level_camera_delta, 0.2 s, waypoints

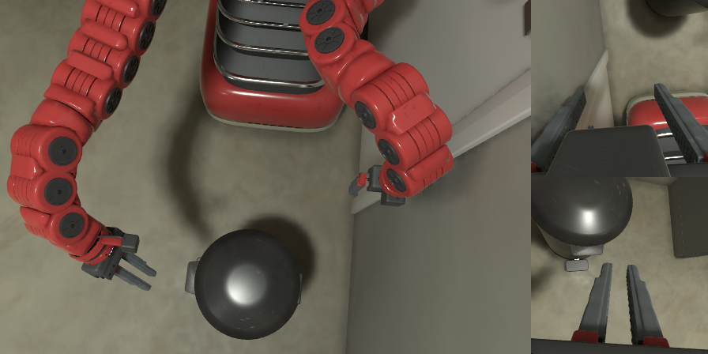R -226 852 -26, 39 83 -40, -25 -32 -91, 16. L 218 829 139, 0 100 0, -99 0 10, 80. Camera 1388, 0 98 20, 100 0 0

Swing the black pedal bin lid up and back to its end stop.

R501520500500500500500 L502522501500500500500
